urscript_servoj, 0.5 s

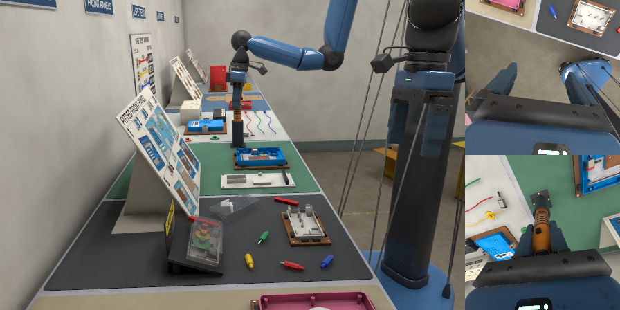R joints 26 2 105 -1 -102 7, 427 -386 962, 8 -5 -100, 55 84 0, 30. L joints 25 15 102 0 -110 135, 493 404 1031, 11 5 -99, -34 -94 -8, 94. Torso joints 820. Base. Camera 1050 813 1227, -42 -85 -32, -89 45 -2
servoj([0.4510, 0.0408, 1.8394, -0.0090, -1.7848, 0.1287]) # right
rq_move(175) # right
servoj([0.4279, 0.2559, 1.7846, 0.0008, -1.9207, 2.3595]) # left
rq_move(0) # left
set_torso([0.820])
set_base([0.000, 0.000, 0.0000])

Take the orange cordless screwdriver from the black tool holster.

servoj([0.4506, 0.0475, 1.8695, -0.0087, -1.8215, 0.1287]) # right
rq_move(252) # right
servoj([0.4287, 0.2555, 1.7850, 0.0012, -1.9205, 2.3589]) # left
set_base([0.000, 0.000, -0.0001])
